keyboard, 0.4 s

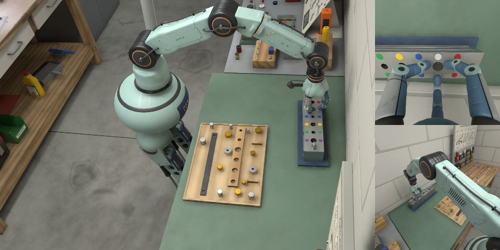R 301 1184 1129, -1 100 0, 64 1 77, 31, tips 0 -24 146, 21 12 146, -20 11 146. Base. Camera 1270, -12 72 68, 99 16 0

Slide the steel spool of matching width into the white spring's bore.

> a19 r7 s3 middle -1 1 0
